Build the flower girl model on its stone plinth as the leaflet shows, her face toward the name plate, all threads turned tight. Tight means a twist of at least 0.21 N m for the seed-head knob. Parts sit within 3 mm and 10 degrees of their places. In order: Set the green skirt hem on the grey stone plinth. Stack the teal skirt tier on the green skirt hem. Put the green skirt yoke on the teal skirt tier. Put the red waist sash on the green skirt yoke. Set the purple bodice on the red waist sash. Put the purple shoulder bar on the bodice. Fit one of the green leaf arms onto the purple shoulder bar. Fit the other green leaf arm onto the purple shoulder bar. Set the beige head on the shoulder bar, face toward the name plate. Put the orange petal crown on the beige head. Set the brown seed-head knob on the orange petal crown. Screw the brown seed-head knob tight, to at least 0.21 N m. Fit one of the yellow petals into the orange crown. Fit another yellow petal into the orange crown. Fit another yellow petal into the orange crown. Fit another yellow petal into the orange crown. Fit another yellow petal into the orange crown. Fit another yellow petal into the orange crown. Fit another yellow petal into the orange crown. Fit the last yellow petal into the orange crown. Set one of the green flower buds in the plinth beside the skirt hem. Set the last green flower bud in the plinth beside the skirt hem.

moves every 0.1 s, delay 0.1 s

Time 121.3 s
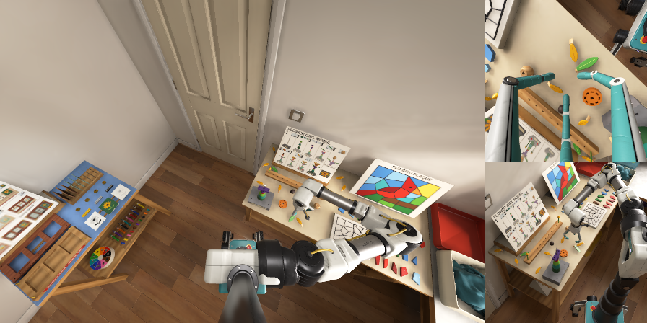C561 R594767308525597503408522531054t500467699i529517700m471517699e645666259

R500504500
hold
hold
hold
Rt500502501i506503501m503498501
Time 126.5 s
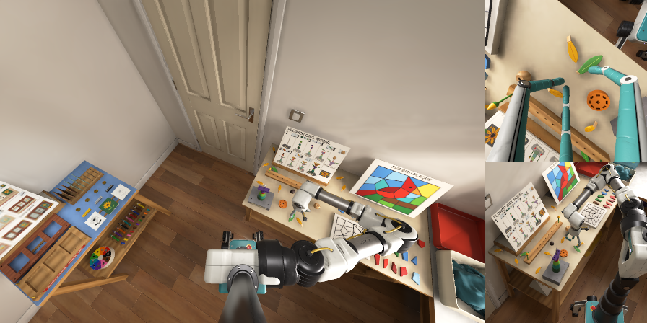C561 R595774309526597504410522537041t500489699i551530700m490506700e644668261

hold
B499498502
B494492508
B488483517
B481473526
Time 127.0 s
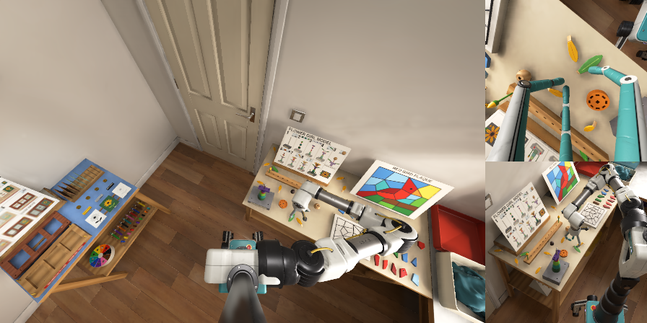C561 R597774308526596504410523536041t500489699i551530700m490506700e646668260

R503500498 B475464534
B471457542
B468452547
B465449551
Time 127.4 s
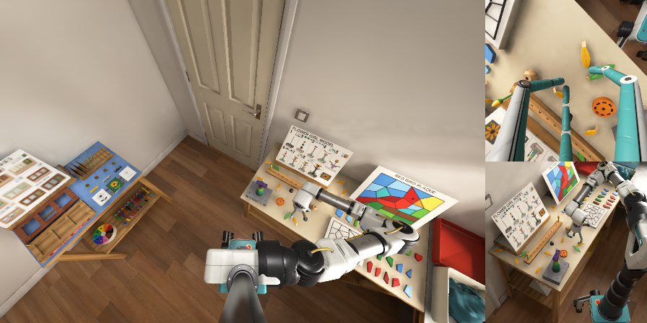C561 R598774309526597504410522537041t500489699i551530700m490506700e645668260

B464448553
B464448553
B465449551
B468452547
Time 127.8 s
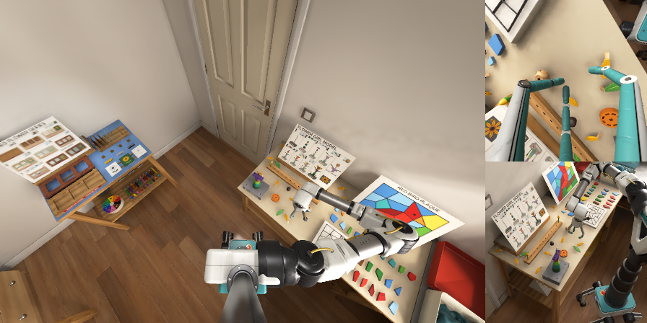C561 R596774309525597504410522537041t500489699i551530700m490506700e643668260

B471458542
B475465535
B481473527
B488482518
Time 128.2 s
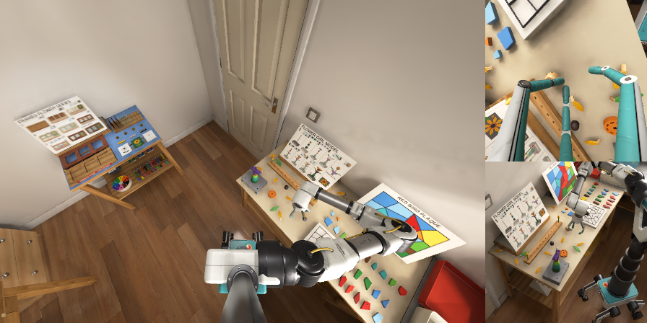C561 R594775309525597505410522537041t500489699i551530700m490506700e641668261

B494491509
hold
hold
hold
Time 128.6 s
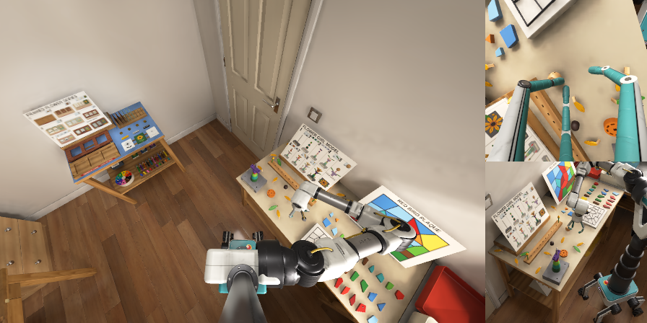C561 R593774309526597505410522537041t500489699i551530700m490506700e642669262

hold
hold
hold
hold
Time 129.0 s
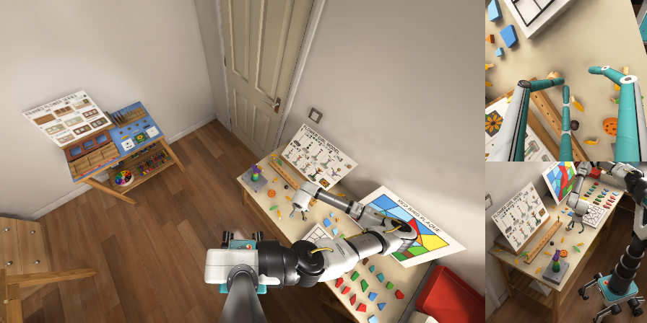C561 R595774309526597504410522537041t500489699i551530700m490506700e644668261

hold
hold
R497497499498492498500t500491500i487492501m491505500
R494495500496482497500t500484500i472483499m487508500
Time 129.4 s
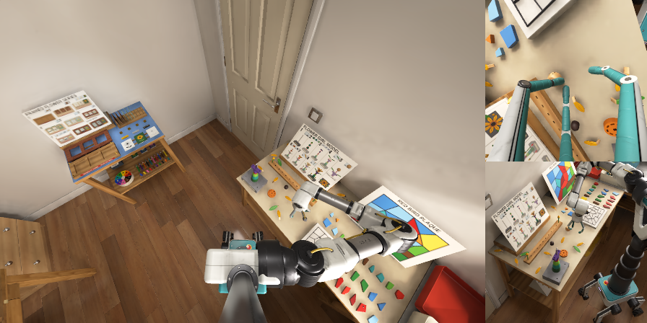C561 R595774309526597504409522536041t500489699i550530700m490506700e644668261

R486493501493467494500
R479492502491456492500
R471494504488449490500m498501500
R468495505487448489500i499500500e483512541
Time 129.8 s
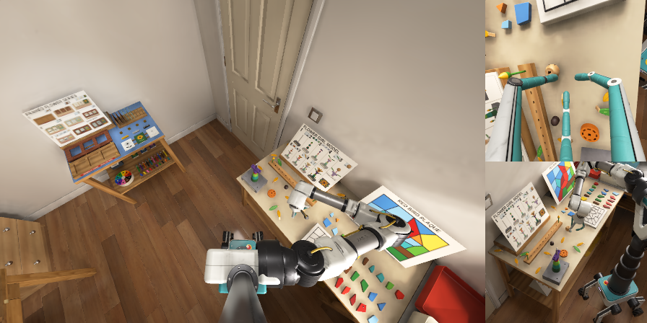C561 R590772310530595508405531494040t500473699i524513699m477513700e643670266

R465497506485448488500e477512549
R464498505484448487500e474511551
R462499505483449487500e467512553
R462500505482449486500e463511553
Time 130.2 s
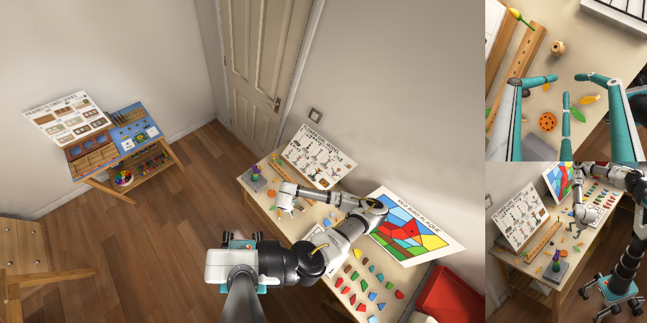C561 R579772312538592512435536433041t500473699i523514699m477513700e635675283

R462501506481450486500e459508552
R462502506481450485500e455506551
R463503506480451485500e451503548
R464504505479451484500
